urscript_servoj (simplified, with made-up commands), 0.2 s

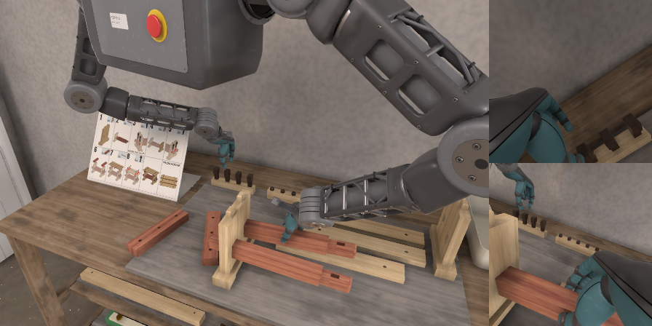R joints -6 63 -74 113 -47 -25 110, 169 -171 121, -11 31 -94, 94 34 0, 25, tips 15 27 124, 24 67 125, 6 67 125, -10 43 56. L joints -13 34 -37 106 -19 -57 74, 363 209 124, 1 -4 -100, -96 -28 0, 22, tips 15 -21 124, 15 -73 125, 6 -43 74, -10 -41 66. Torso joints 625. Base. Camera -436 -517 721, 68 55 -49, 63 -78 0
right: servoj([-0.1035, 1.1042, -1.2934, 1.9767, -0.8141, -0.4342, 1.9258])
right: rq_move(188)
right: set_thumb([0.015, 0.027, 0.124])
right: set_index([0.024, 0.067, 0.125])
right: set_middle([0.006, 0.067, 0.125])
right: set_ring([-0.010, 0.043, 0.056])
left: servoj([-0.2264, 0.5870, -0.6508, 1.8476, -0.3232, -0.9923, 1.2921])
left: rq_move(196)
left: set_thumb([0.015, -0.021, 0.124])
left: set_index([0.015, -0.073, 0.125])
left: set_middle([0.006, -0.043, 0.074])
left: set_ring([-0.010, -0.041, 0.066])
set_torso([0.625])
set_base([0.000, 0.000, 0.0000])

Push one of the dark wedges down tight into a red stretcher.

right: servoj([-0.1017, 1.1067, -1.2944, 1.9797, -0.8094, -0.4349, 1.9231])
right: rq_move(228)
right: set_thumb([0.017, 0.043, 0.119])
right: set_index([0.022, 0.059, 0.123])
right: set_middle([0.006, 0.061, 0.123])
left: servoj([-0.2252, 0.5736, -0.6703, 1.7916, -0.3674, -0.9561, 1.3305])
left: rq_move(195)
left: set_ring([-0.010, -0.040, 0.065])
set_base([0.000, 0.000, -0.0002])
